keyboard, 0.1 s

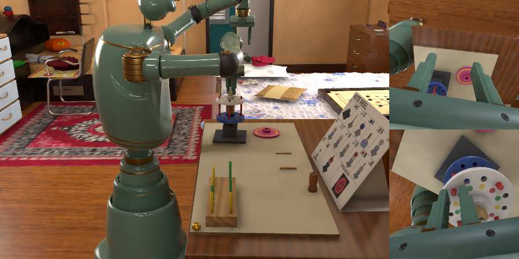R 144 523 1844, -1 100 -1, 66 0 -75, 16. L 217 356 2111, 0 100 0, 98 -1 -18, 52. Base. Camera 730, -1 35 94, 100 3 0

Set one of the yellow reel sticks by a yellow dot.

R> d1 r21 s2
